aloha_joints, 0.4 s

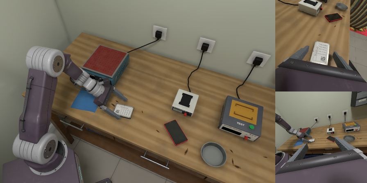R joints 36 -3 145 74 78 41, 348 -91 266, 48 81 -33, 85 -52 -4, 110. L joints 54 40 117 67 48 31, 400 355 29, 55 -41 -73, -59 -80 0, 99. Torso joints 537. Camera 305 -163 888, 20 55 -81, 94 -35 -1
[0.947, 0.704, 2.050, 1.178, 0.833, 0.536, 0.90, 0.625, -0.046, 2.537, 1.299, 1.360, 0.708, 1.00, 0.537]

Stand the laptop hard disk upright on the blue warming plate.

[0.934, 0.729, 2.055, 1.219, 0.815, 0.503, 0.90, 0.626, -0.046, 2.537, 1.299, 1.360, 0.708, 1.00, 0.537]
